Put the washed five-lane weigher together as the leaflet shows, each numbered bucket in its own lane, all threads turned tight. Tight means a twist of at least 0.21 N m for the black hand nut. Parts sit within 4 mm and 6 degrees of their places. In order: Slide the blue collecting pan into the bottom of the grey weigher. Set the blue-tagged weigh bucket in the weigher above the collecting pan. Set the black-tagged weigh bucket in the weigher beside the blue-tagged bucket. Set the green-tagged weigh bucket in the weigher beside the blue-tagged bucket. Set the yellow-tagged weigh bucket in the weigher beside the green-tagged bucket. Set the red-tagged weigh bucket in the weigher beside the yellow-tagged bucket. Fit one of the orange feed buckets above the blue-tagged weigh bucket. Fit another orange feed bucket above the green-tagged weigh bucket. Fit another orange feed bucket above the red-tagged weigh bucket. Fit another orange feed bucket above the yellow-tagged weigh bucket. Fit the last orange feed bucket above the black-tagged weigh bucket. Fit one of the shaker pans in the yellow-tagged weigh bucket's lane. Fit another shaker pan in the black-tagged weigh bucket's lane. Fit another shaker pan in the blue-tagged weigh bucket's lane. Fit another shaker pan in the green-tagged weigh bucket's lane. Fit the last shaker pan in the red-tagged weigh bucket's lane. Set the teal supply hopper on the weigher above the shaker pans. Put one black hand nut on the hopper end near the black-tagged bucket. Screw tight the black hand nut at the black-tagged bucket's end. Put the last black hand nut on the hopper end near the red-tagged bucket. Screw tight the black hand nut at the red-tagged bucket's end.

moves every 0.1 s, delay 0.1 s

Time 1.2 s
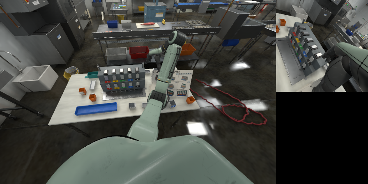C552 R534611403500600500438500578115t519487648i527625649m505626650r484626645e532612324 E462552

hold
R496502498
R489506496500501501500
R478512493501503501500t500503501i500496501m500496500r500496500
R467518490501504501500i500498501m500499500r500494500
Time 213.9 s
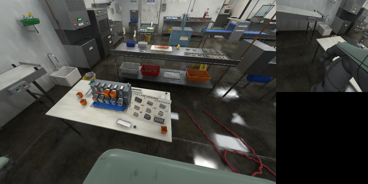C545 R347644256477597488457501590078t519508649i531605650m508605650r487549580e440651233 E420545

B560497436
R500500502 B563497435
B564496434
B564496432
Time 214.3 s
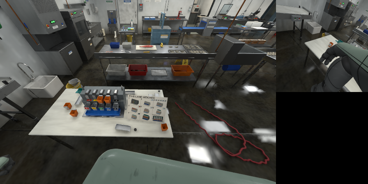C545 R347644256477597488457501590078t519508649i531605650m508605650r487549580e440651232 E420545

B565496433
B566496432
B566496431
B566495432
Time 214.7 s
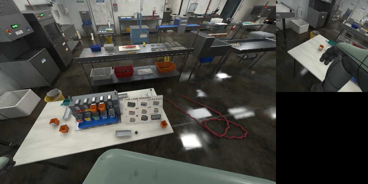C545 R347644256477597488457501590078t519508649i531605650m508605650r487549580e440651232 E420545

B566495432
B565496435
B563496436
B562496435
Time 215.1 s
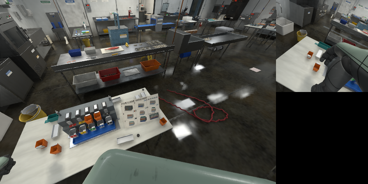C545 R347644256477597488457501590078t519508649i531605650m508605650r487549580e441651232 E420545

B561496437
B559496440
B557496443
B554496445
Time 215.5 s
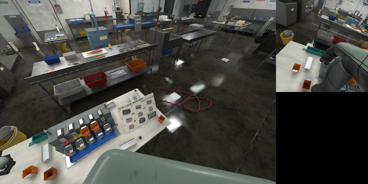C545 R347644256477597488457501590078t519508649i531605650m508605650r487549580e440651232 E420545

B551497449
R502499500 B549497453
B546497455
B542498459
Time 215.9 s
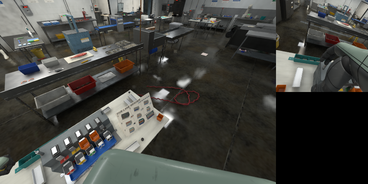C545 R347644256477597488457501590078t519508649i531605650m508605650r487549580e440651233 E420545

R500500500 B538498464
R501499499 B535498467
B531499472
B527499477
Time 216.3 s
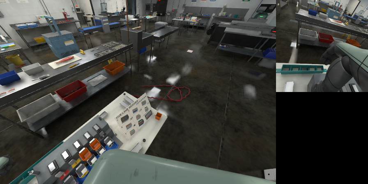C545 R347644256477597488457501590078t519508649i531605650m508605650r487549580e439651233 E420545

R501499499 B523499480
B519499484
R501499499 B515499488
B510500492
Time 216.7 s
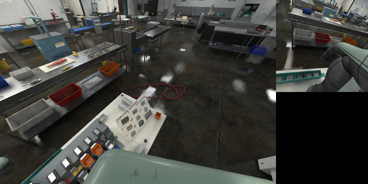C545 R347644255477597488457501590078t519508649i531605650m508605650r487549580e438651234 E420545

B505500496
hold
hold
hold
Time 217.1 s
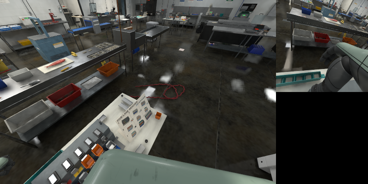C545 R347644255477597488457501590078t519508649i531605650m508605650r487549580e437651234 E420545

hold
hold
hold
hold
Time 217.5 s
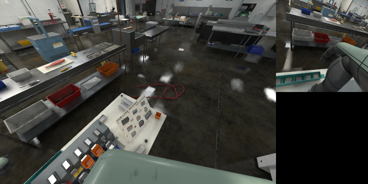C545 R347644255477597488457501590078t519508649i531605650m508605650r487549580e437651234 E420545

hold
E511500
E533500
E563500
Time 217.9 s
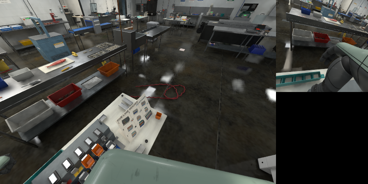C545 R348644259477597489459501591078t519508649i531605650m508605650r487549580e437651236 E421545

E595500
E622500
E642500
E653500
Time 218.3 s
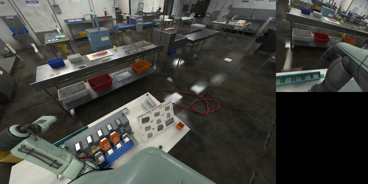C545 R373644321474597499500501600078t519508649i531605650m508605650r487549580e445651263 E445545

E655500
E648500
E631500
E606500
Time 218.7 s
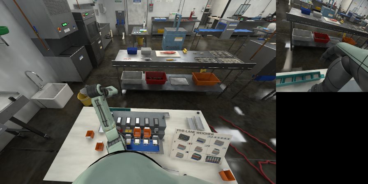C545 R458644383479597515562501578078t519508649i531605650m508605650r487549580e479651293 E484545

E574500
E542500
hold
hold
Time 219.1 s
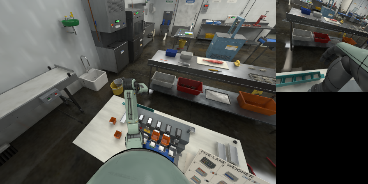C545 R508644390485597521584501555078t519508649i531605650m508605650r487549580e500651298 E502545

hold
hold
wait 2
R495506499500493500500
R488514498501486500500
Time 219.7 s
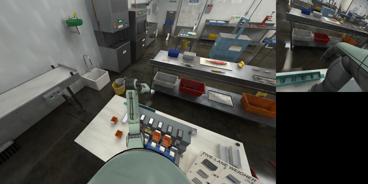C545 R510644390485597521583501555078t519508649i531605650m508605650r487549580e501652297 E503545

R479524496501478500500
R472531495502472501500
R467537495502469502500
R464540495502467502500
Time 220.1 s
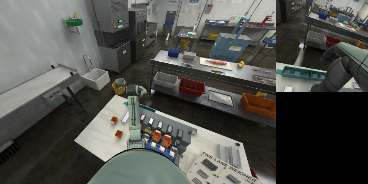C545 R501654388480596517563500578078t519508649i531605650m508605650r487549580e502657289 E503545

R463542495502467502500
R463542495502467502500
R462542496501466501500
R461541496501467501500
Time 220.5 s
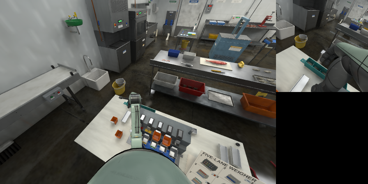C545 R485672386472596506518499598078t519508649i531605650m508605650r487549580e504662278 E503545

R460540495501467502500
R460540494500467501500
R460538495500467500500
R460536495500467500500
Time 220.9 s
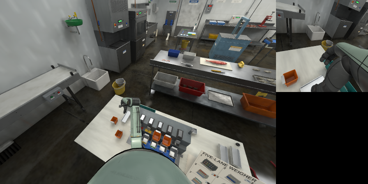C545 R465692383474596490461499592078t519508649i531605650m508605650r487549580e502660281 E503545

R462534494501468500500
R464532494501469500500
R467529494501472499500
R471526495501475499500
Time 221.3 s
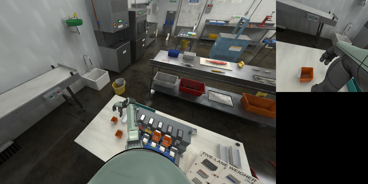C545 R451705380481596480426500568078t519508649i531605650m508605650r487549580e499656289 E503545

R475524495501478500500
R482520497500483500500
R490515498500488500500
R496507499
